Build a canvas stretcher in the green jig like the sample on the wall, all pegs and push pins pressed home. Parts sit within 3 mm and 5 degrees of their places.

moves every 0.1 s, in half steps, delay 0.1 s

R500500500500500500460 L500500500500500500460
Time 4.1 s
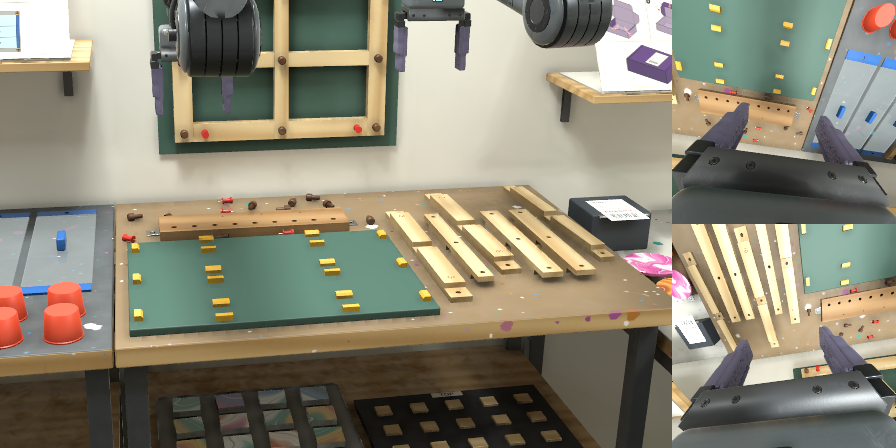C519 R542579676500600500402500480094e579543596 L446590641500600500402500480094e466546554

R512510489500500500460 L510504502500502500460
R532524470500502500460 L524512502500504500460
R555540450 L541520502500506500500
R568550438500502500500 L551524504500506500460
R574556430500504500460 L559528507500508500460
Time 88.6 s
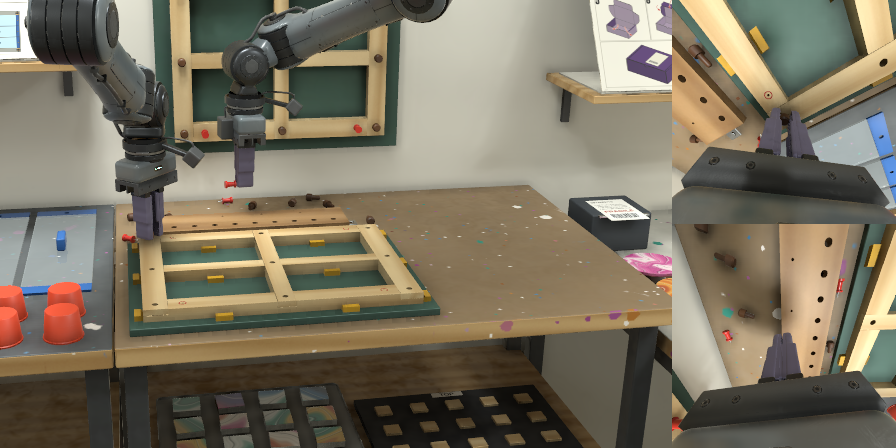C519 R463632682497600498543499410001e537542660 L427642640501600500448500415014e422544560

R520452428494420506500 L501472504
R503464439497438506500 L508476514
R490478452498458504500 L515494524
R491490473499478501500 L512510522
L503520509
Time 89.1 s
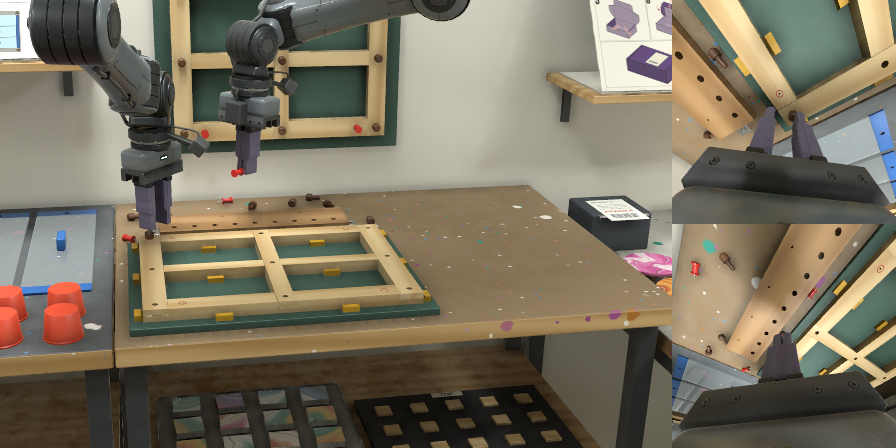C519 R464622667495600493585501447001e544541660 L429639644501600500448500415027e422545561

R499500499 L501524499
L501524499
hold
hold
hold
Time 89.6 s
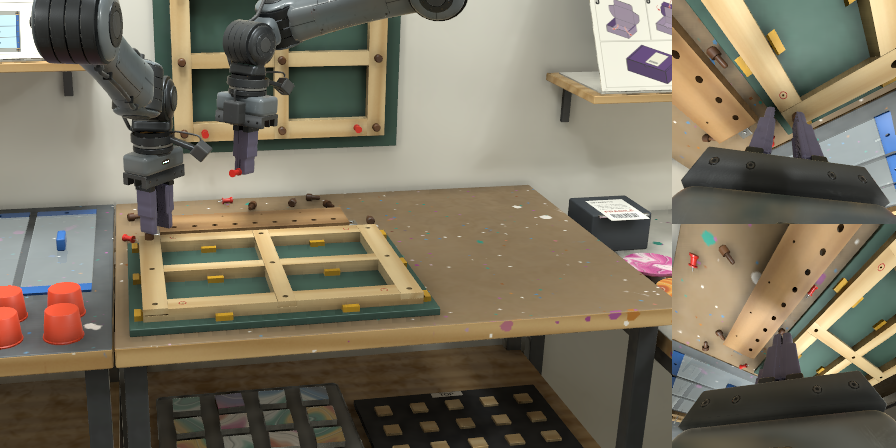C519 R464622666495600493585500448001e543541660 L429641644500600499448499415028e423545564

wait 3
R503500500
hold
L501522499
hold
hold
L501500499
L504478499506502497500e493498479
L514460506513502493500
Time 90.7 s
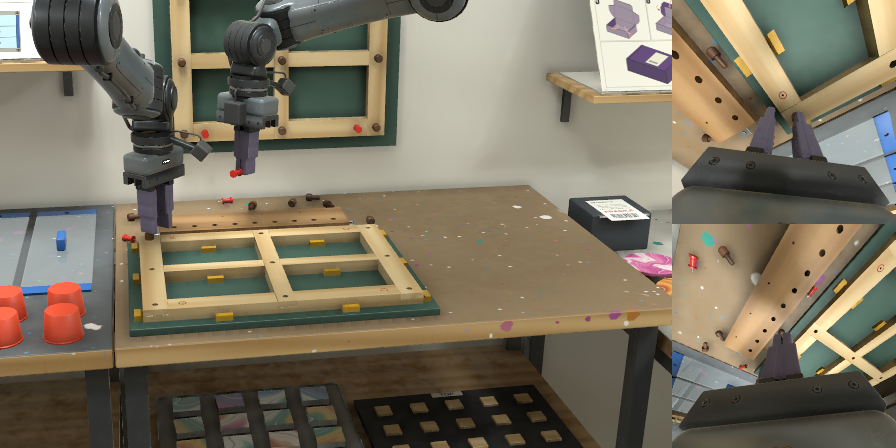C519 R464623666495600493585500448001e543541660 L429640644500600499448499415027e422545564

L527456513523500486500
L556468524542500474500
L580478534562500463500
L584480533570500458500e551478446
L573474527573500458500
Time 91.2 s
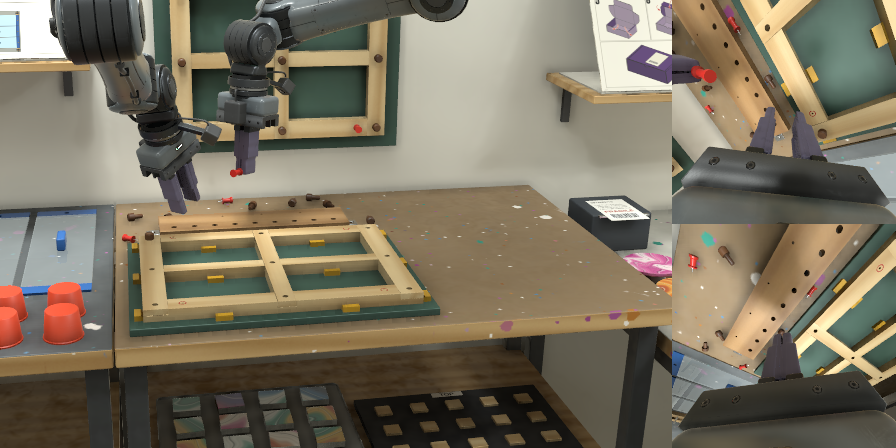C519 R464622666495600493585500448001e543541660 L443631650522591535452542423027e432542552

L555472520573500458500
L542470509573500455500
L525470501570500455500
L513470496566500459500
L513476507555500467500
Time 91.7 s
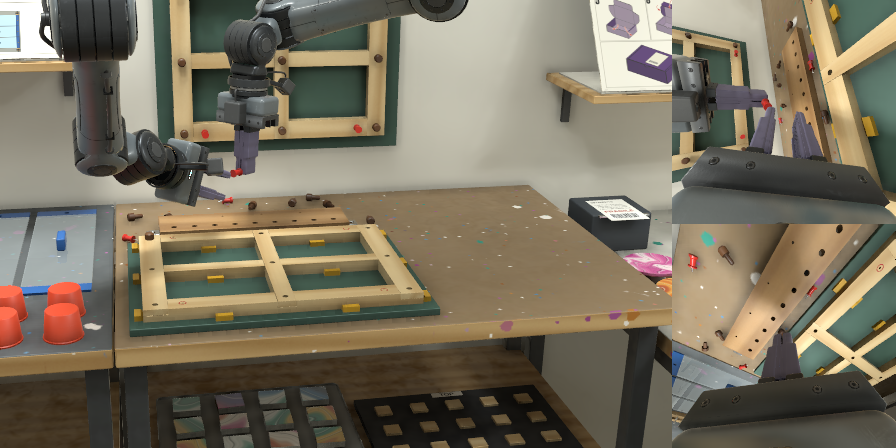C519 R464622666495600493585500448001e543541660 L455623653549536579481593469027e431541548

L516484520539500477500
L512492522520500486500
hold
R499500499 L501502499500500500500
hold
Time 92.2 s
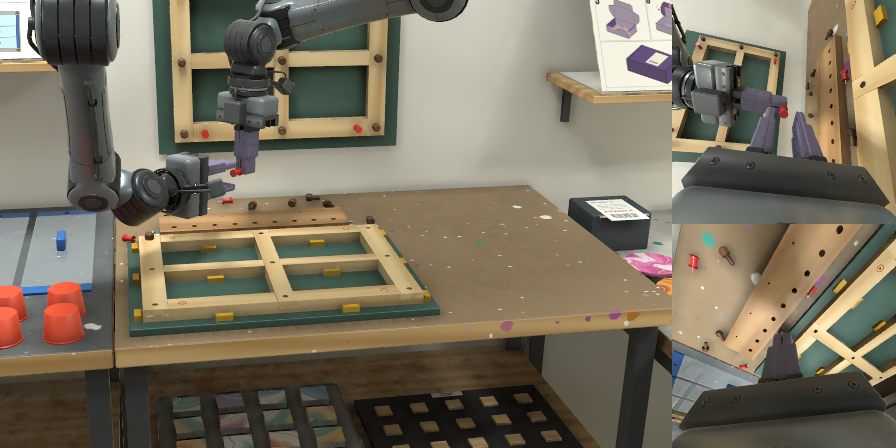C519 R464622666495600493585500448001e543541660 L458620656552509585496600492027e423545562

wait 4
R499502499
hold
R500500500
hold
L503500506
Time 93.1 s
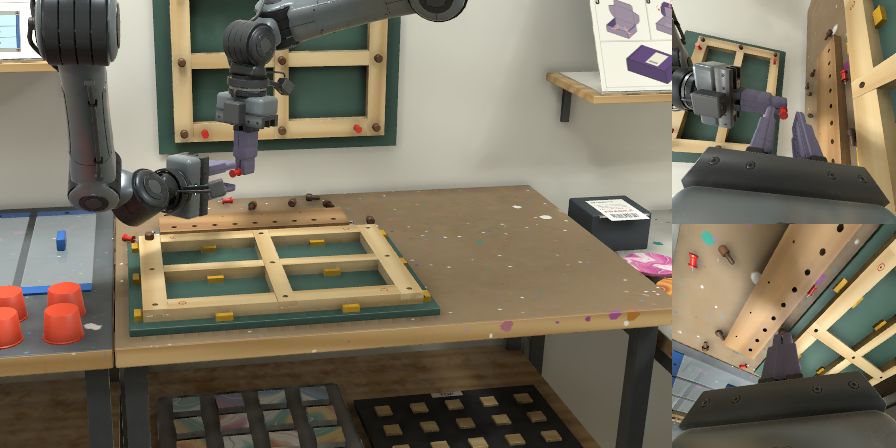C519 R464622666495600493585500448001e543541660 L458620656552509585496600492027e423545562

L509502519
L513502529
L516502529
L514502520500500500473
hold
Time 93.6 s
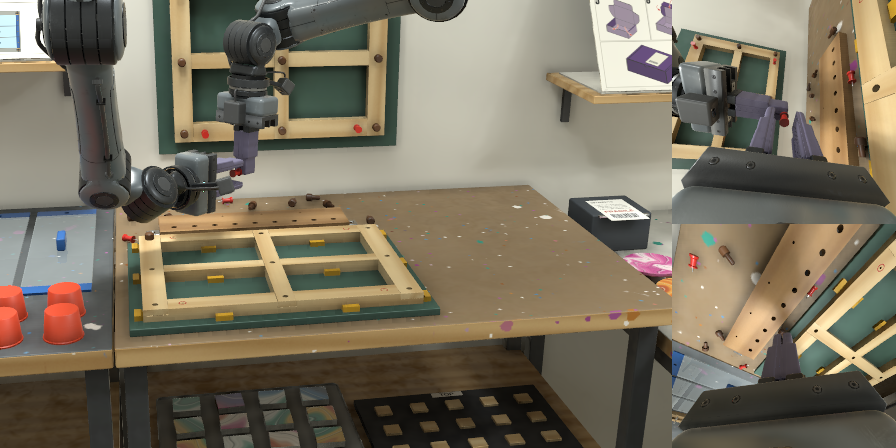C519 R464622666495600493585500448001e543541660 L461620662552508585496600493027e424546567

hold
hold
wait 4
R500500500500500500520
hold
hold
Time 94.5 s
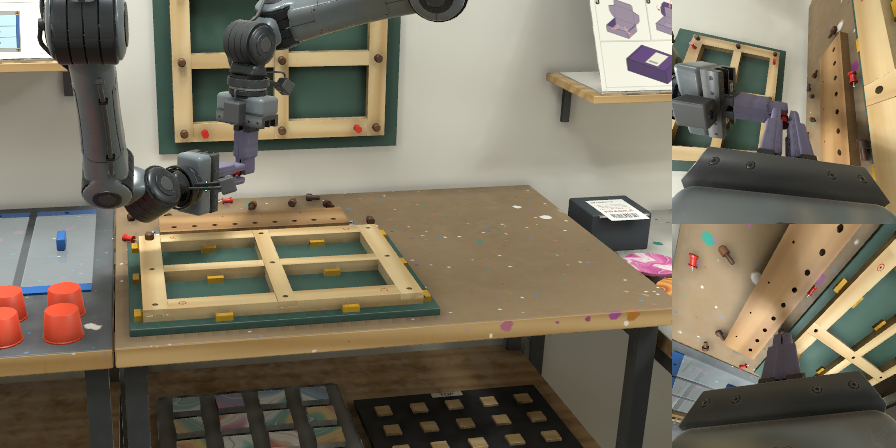C519 R464622666495600493585500448000e543541660 L462621662552509585496600493012e424546568

hold
hold
hold
R500494500 L497500497
R501474501 L492500486
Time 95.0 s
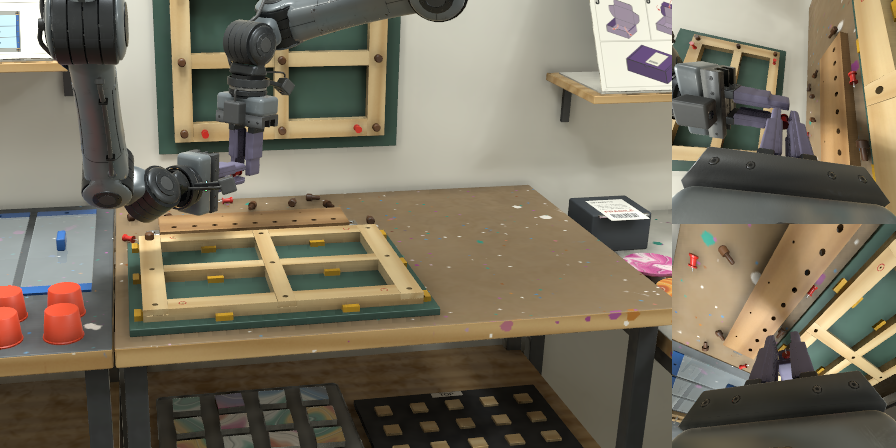C519 R464622666495600493585500448021e543541660 L462621662552509585496600493012e424546568

R500468506500508500500 L488500481499500501500
R500486514499530499500 L488504484490500507500
R501506521497554494500 L488508490478500512500
R501516527499572493500 L483512488468500519500
R498520530499584493500 L475514485461500523500
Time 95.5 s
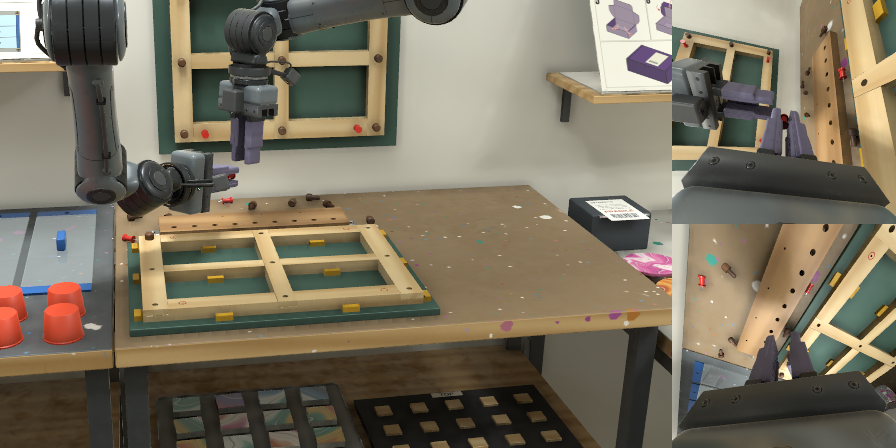C519 R464618669495600493572498430021e541543656 L459621659552518584491598485012e426544560

R499520534499588493500 L471516484458500526500
R498518535500588494500 L471516484457500527500
R498518535502588493500 L471516481456500526500
R499518534500588494500 L472516480456500526500
R499518534502588496500 L471516478454500527500
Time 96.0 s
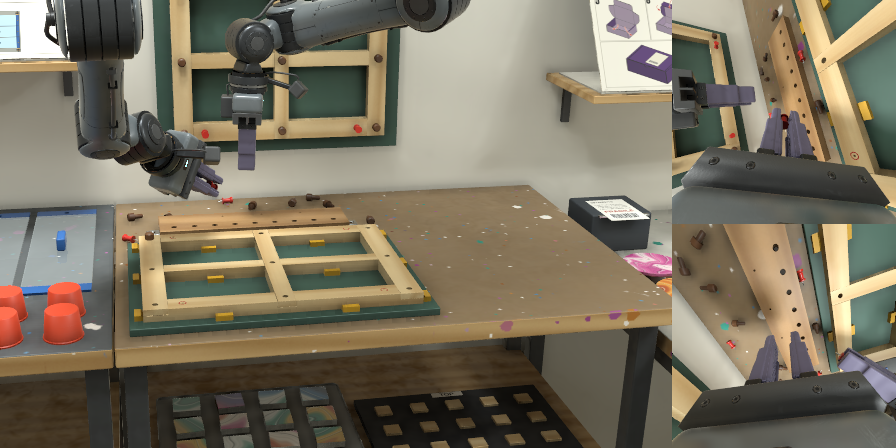C519 R464624678497600495497495400021e538545648 L451626654543560568469580449012e433540547

R501520535502588496500 L471514478454500527500
R501520535502588496500 L471514478455500529500
R498520535502588496500 L468514478455500529500
R498520535503588497500 L469516477456500526500
R498524535503588497500 L469516477456500526500
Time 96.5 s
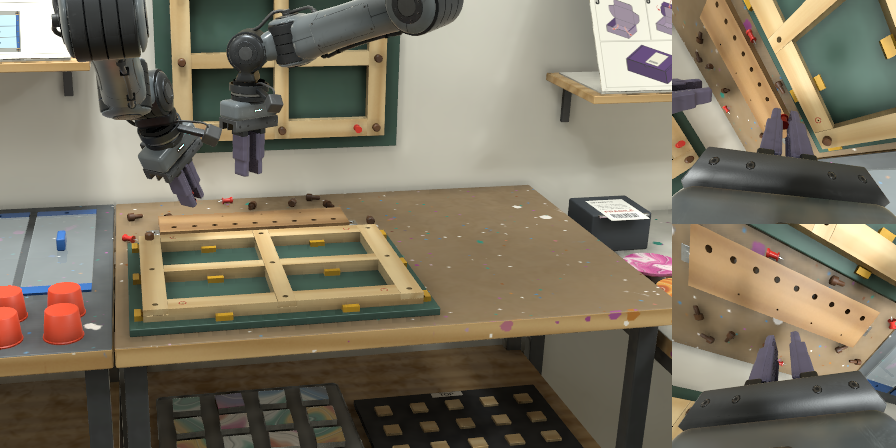C519 R464629688499600497423497437021e534546644 L443629648522591536452542423012e434541548

R499528534503588497500 L471518475457500524500
R498532532503580497500 L475518480463500522500
R499536525503564497500 L481518485474500516500
R500532517503542500500 L489516491487500510500
R500518506503520500500 L496510496494500503500
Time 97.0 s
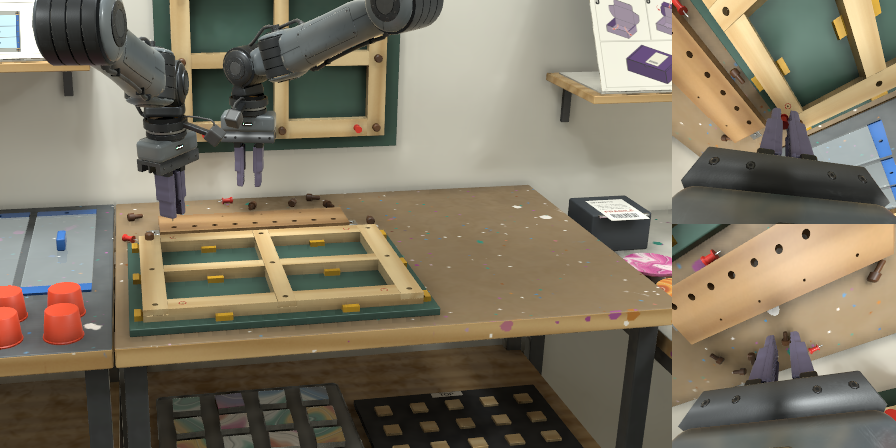C519 R463638696500600499400500508021e527545644 L436634643502600503448503415012e424544559

R500504500 L500502497
hold
L500500500
R500506500 L500506500
R499522501499500501500 L504516499
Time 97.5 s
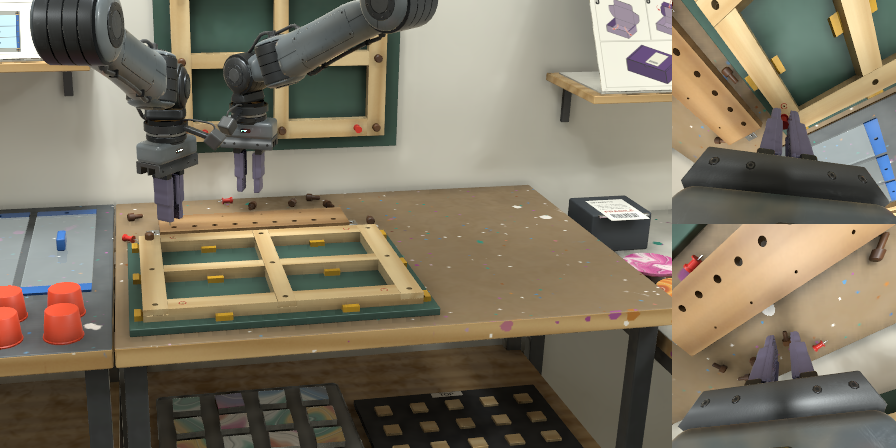C519 R463640697500600501401500517021e525545644 L435635642501600500448500415012e424545560

R499532501 L507524499
R500534503 L506522500
R500532500 L503516500
R499526499500502500500 L500514500
R500520497500502500480 L500512500
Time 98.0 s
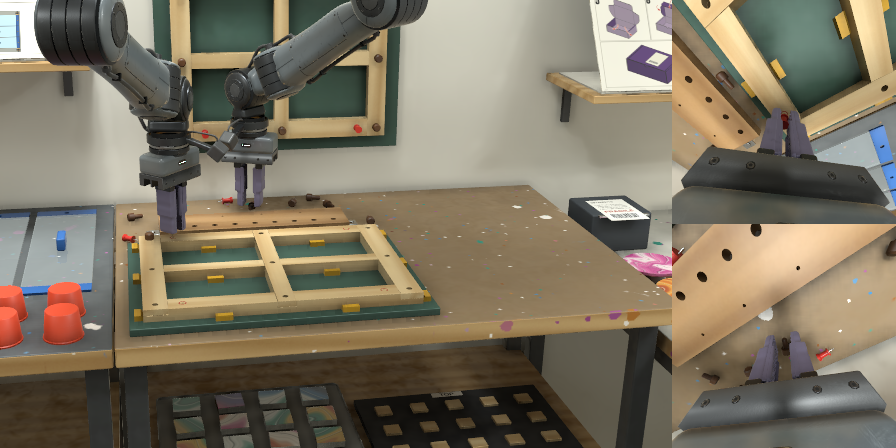C519 R463648698500600500401500517021e521544647 L436640642501600500448500415012e424545562

R501510501 L500508500
hold
hold
hold
hold
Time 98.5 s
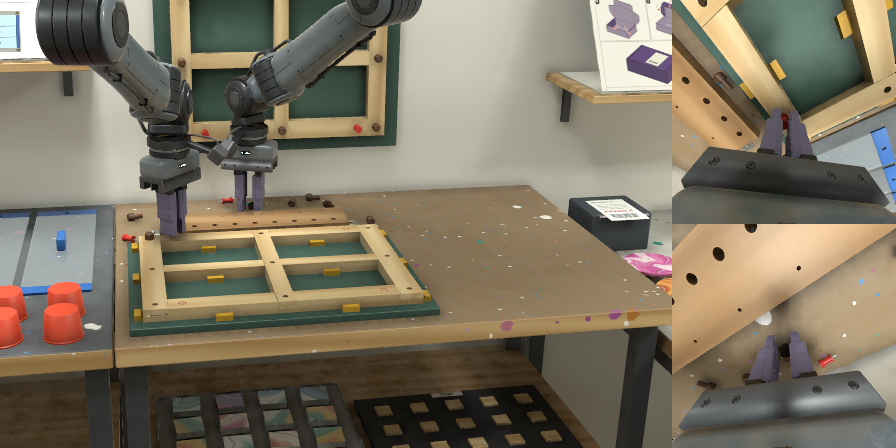C519 R463650697500600500402500518014e520544648 L436641642501600500448500415012e425545562

hold
hold
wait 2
R499470499500494500500 L499508501
R500442494500484500500 L499512501501500501515
R503440483500454500500e548506487
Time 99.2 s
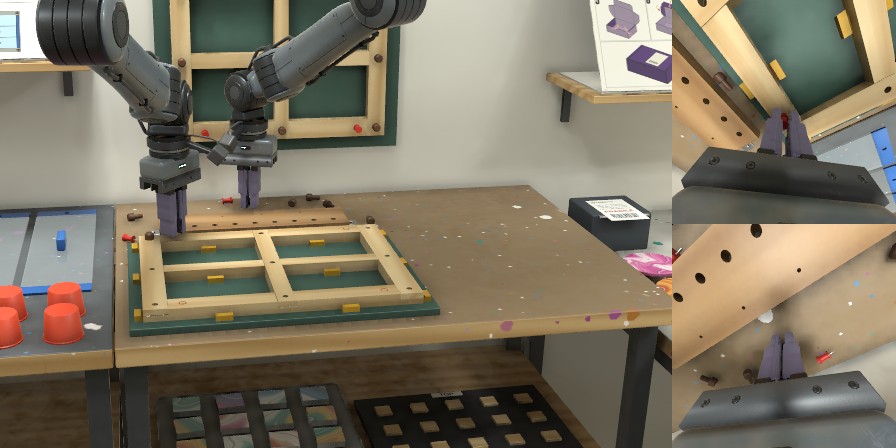C519 R463646697500600500401500514007e521545647 L436641642501600500448500415012e425545562

R505452473499424501500e550504500 L499504501
R506462466496408501500 L499482501500500500500
R504470463497404503500 L500460503
R505476462497404503500 L508468514
R507478463497406503500 L516490526
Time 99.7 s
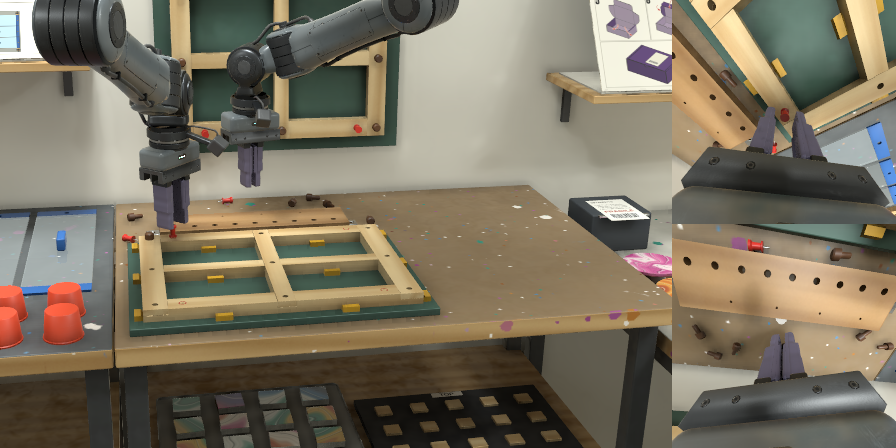C519 R464635689499600498418498443007e534545646 L436637643500600500448500415027e424545561

R505478468498406504500 L512508522
R504480463498404504500 L504520507
R505482462498406504500 L499524499
R505482465500406506500e519490537 L499524499
R505482465500406506500 L500524497
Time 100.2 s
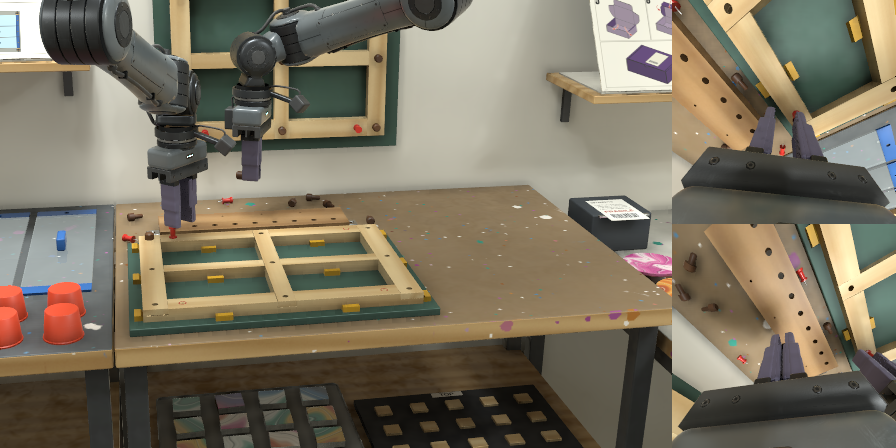C519 R466629679497600496495496400007e541544651 L439638646500600500448500415027e425545565

R504482463500406506500
R500480459498406507500
R498480460500410506500
R490484463500426506500
R482488467500444506500
